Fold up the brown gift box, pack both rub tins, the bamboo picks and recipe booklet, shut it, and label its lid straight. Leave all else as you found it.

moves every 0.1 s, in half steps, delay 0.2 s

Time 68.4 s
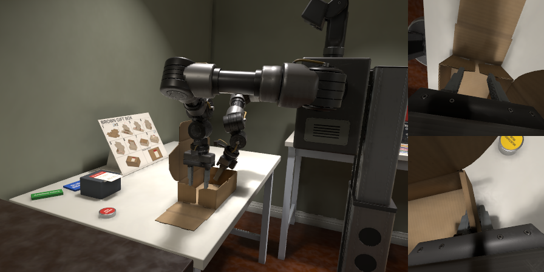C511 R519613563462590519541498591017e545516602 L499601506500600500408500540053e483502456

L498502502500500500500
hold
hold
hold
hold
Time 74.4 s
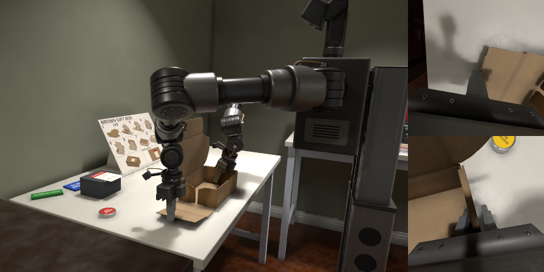C511 R520615566469591527545489589027e541514595 L478614468499600500540500591000e482509419

L515462540507500513500
L515468542507500513500
L517478541509500514500
L517490541510500516500
L513506534511500522500
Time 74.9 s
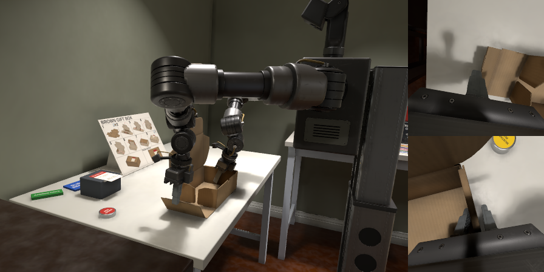C511 R520615566469591527545489589027e541514595 L481603475488599505540501591000e482504420

L510518529512500528500e498524529
L508516517508500519500e498518521
Le497506507
hold
hold
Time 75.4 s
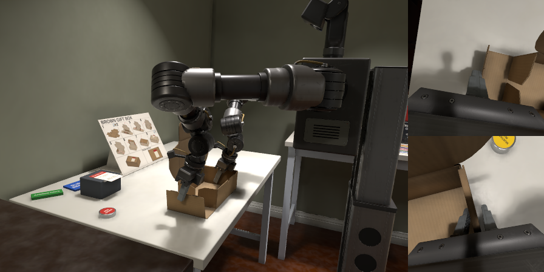C511 R520616566469591527545489589027e541514595 L484604482469594513540501591000e481507427

hold
L507478521504500509500
L514456538508500517500
L517452552
L520460557503500503500
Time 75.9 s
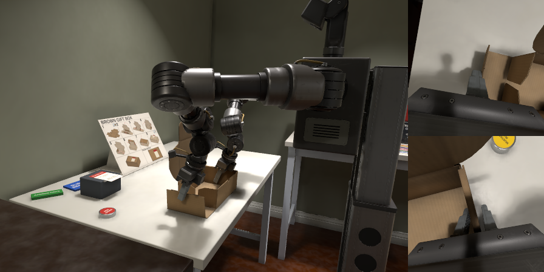C511 R520616566469591527545489589027e541514595 L485602484466593515540500591000e481506429

R497512505 L521468563
L521478563502500500523e508476578
L517488560507504496500e504492540
L513500552515508493540e498514490
L507510535521510492540e492528453
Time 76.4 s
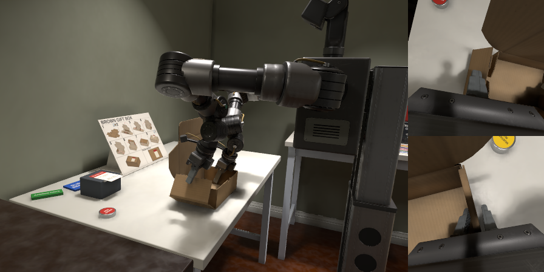C511 R520616566469591527545489589027e541514595 L491593498462591518540499591000e482498448

R497512503503498505500 L503518522521510492540e494544434
L501530522524512489537e497564411
R497512505 L500540529528514488509
L502532528523510491500
L505524523511506496478
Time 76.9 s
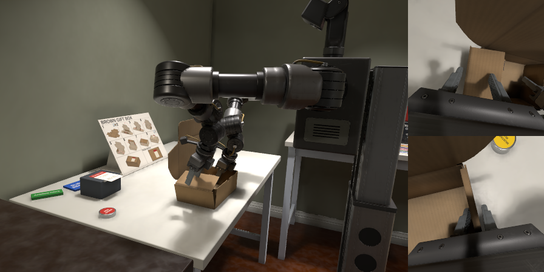C511 R520616566469591527545489589027e541514595 L493596508471589536548481586066e481507436

L510524518496498501500
L508526510483492508486
L507530503474488512500
L503534495470486512488
L498534490470486512500
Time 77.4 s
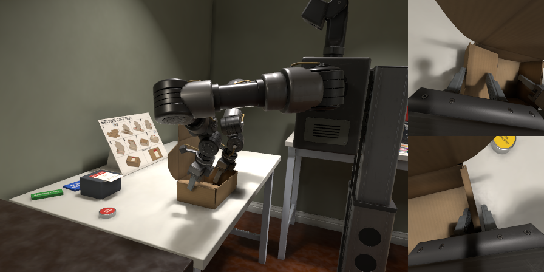C511 R520616566469591527544489589027e541514595 L495602513474587541549475584046e482516435

L498534488474486512490
L496528489483492508493
L496522491492496502495
L494516489
L491514488498500500486
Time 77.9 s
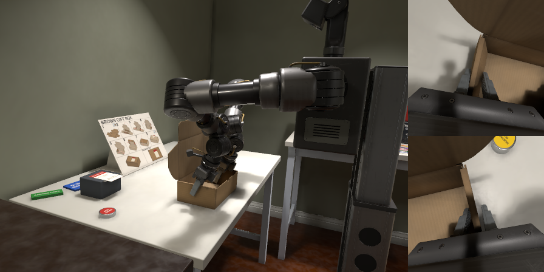C511 R520616566469591527545489589027e541514595 L495610511462590518541499591025e485516460

L490514484497500503500
L488518480492498502493
L487522478490496502500
L485528477488496502497
L484532473487496505508
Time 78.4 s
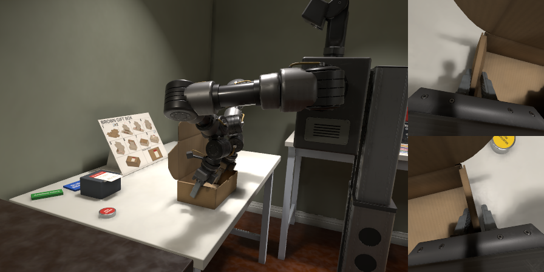C511 R520615566469591527545489589027e541514595 L495611510462590519541498591021e485517458

L483534469485496505510
R497512503 L482534465482496504500
L484530471482494504500e511508530
R500512508 L485530477481494506500e513504544
L485530479477494509500e518504557
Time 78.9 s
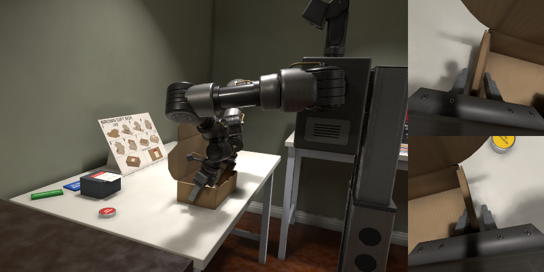C511 R520615566469591528546489588027e541514594 L495614508460590515538501592036e485519459

R500512510 L487532476475492509489e524506564
L487534476475490509500e528512566
L487534476479490508500e523520548
Le516522529
hold
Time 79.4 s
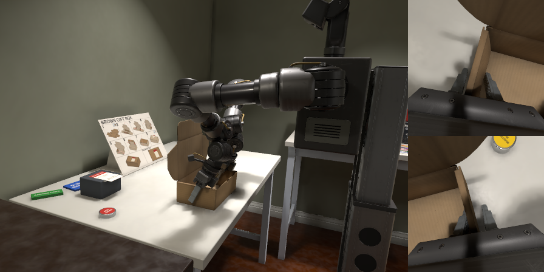C511 R520615565469591527546489588028e541514594 L495615508457590505535512593037e489516471

hold
L485532479
L485532479489496506492
hold
hold
L489524486495500503500
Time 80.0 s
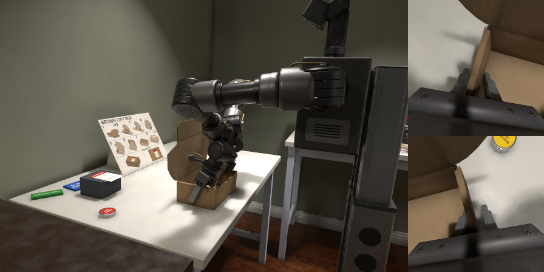C511 R520615565469591527546489588028e541514594 L494615507456590503533513593033e489516472

L491514494500502502490
L494504501504504499500
L495496507508508500490
L495492505508508500490
L496494501506504501490
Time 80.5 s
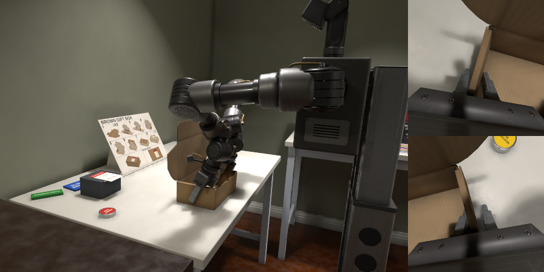C511 R520615565469591527545489589027e541514594 L494615507459591507535508593025e488516469

L495498495504504501490
L492500493502504502491
L493502495501502504492
L493502497499498504494
L494500499499498504495
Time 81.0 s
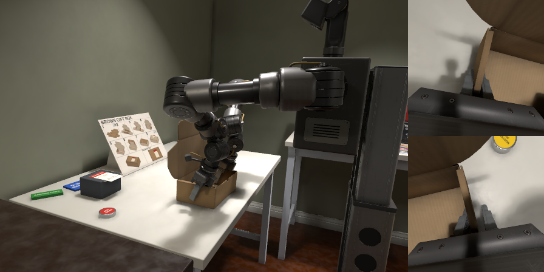C511 R520615566469591527545489589027e541514595 L494613507463591516540500592010e485515460

L496500499499498504495
L496500499500498502495
L496502499500498502500
hold
hold
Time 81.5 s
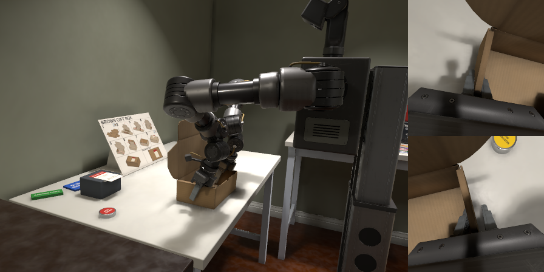C511 R520615566469591527545489589027e541514595 L494613507462591516541501591009e485515460

L493504495499496504510
L492508491497496505511
L490512490495496505500
L489514488493494506513
L494514489493496506500
L494516491491496506500
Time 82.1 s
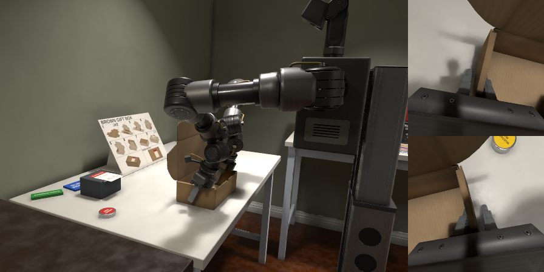C511 R520615565469591527545489589027e541514594 L493615506461591513539503592024e485516460

L494520489489494506500
L494524489487492507500
L494528489484490510500
L494530489482488510509
L494530489486488511500
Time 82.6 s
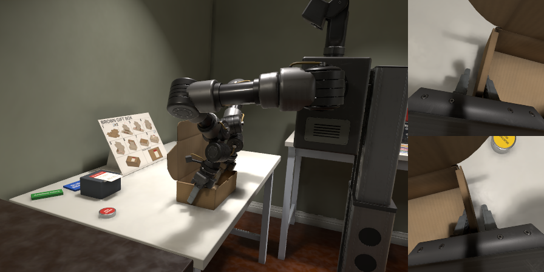C511 R520615566469591527545489588027e541514594 L493615505459591506537510592027e487516465

hold
L492528490494492511510
hold
hold
L492526493496492511496
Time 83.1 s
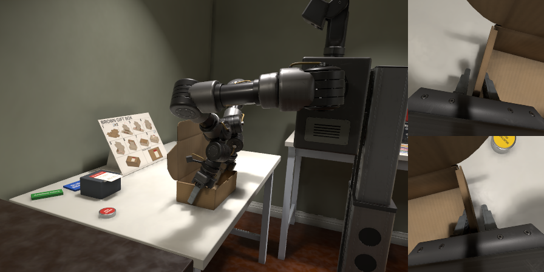C511 R520615566469591527545489588027e541514594 L493616505458591501535515592027e488517470

hold
hold
hold
hold
R497504505499496506503 L491510498508500509500
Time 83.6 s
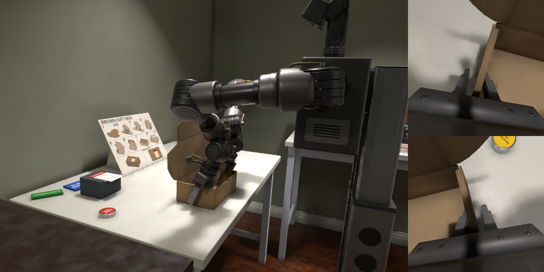C511 R520615565469591527545489588027e541514595 L494616505459591499534517592029e489517471

R496496501496494509509 L493500504517504505507
R493488495490492512500 L496490509523508503500
R492486490486490511500 L499484513525510501500
R494490491 L500488510518506500500e488492464
R497496497497496503500 L501494506
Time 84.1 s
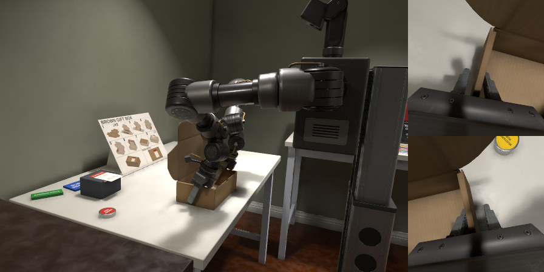C511 R519614565464591521542496590036e543513598 L493615506461592511538505592036e486516464

R500500500
hold
hold
hold
hold
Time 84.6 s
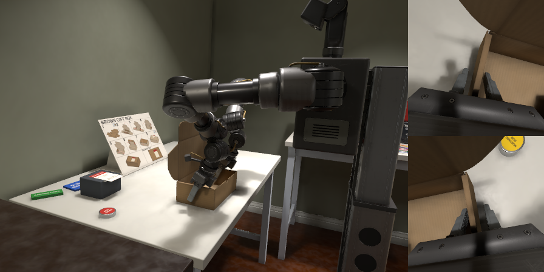C511 R518613564462591517540500592036e545513602 L494613508462591517540500592036e485515459

L500500500
L502500500
L504496499
L506496499
L504498499
hold
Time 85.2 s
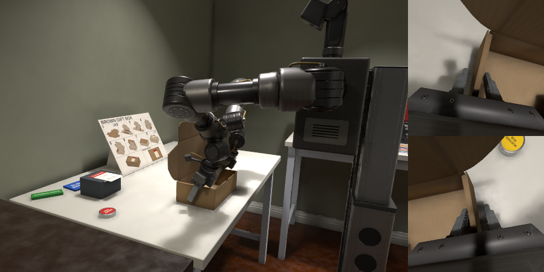C511 R518613564462591517540500592036e545513602 L494613507461591517540500592036e485515459

hold
R500466500e495466497 L500466500
R500432498e493436495 L500432498
R500416498 L500416498
R502422498 L502422498
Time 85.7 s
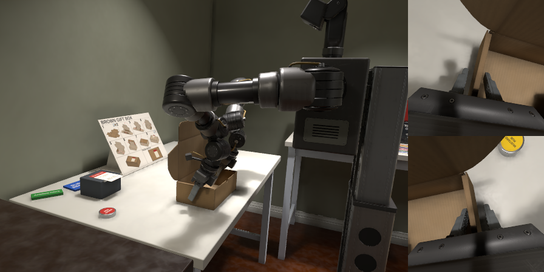C511 R518610564462591517540500592036e545510602 L494610507462591517540500592036e484512460

R500454500 L500454498
R500486500
R498500500
hold
hold
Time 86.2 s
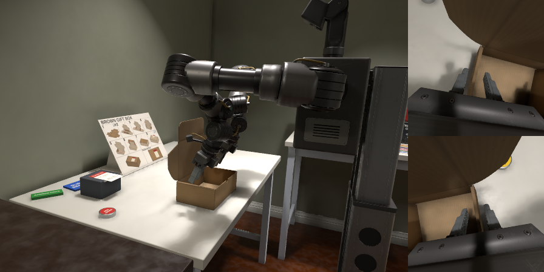C511 R519595564461591517540500592036e545497602 L494595507461591517540500592036e484499459

L502498500
R502500508500500500505 L497498497500502500508
R505494542498496498500 L474490473
R511486580495492495513 L449480443502504500515
R513480599492490493500 L436480432
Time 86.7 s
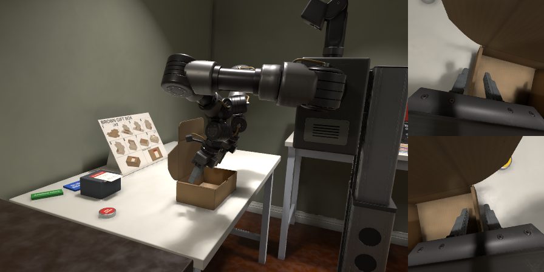C511 R519595564462591517540500592036e545497603 L494595506462591517540500591036e484499459

R512482604492490493509e610488612 L434484430502504500506e493488373
R510490604492490491500e605494592 L430488431
R503502600494492491511e588502567 L427494434500502498507
R480524590494498489500e551514536 L418504442
R457544575496502489509 L413512455500502500507
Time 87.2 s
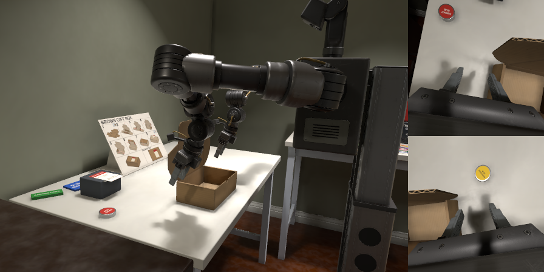C511 R521591589466594509532503595058e569494630 L478590490462591519543499590057e481496428

R434550553498506488500 L409520474
R417544532500510490508 L406526491500500500506
R406532508502514489500 L404528502
R408520489502516491500 L405528506500498500505
R442508486503512495500 L405526506e490516539
